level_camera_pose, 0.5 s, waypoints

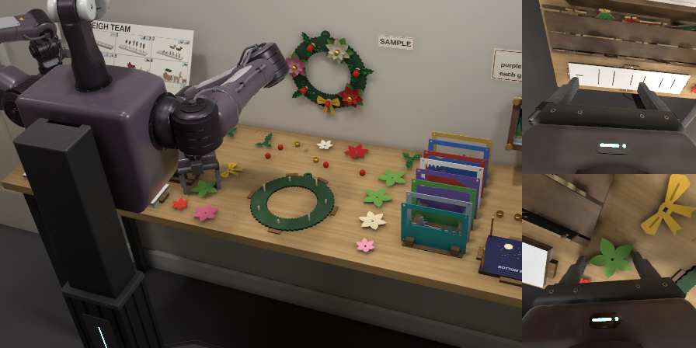R -308 1228 1583, 0 100 0, 99 0 11, 87. L -699 1033 1759, 0 100 0, 92 0 -39, 110. Base. Camera 1242, -7 60 80, 99 11 0
R423807646500600500599500511087 L325758690500600500592500461110 B500500500

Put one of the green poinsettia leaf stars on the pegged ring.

R423805646500600500599500511072
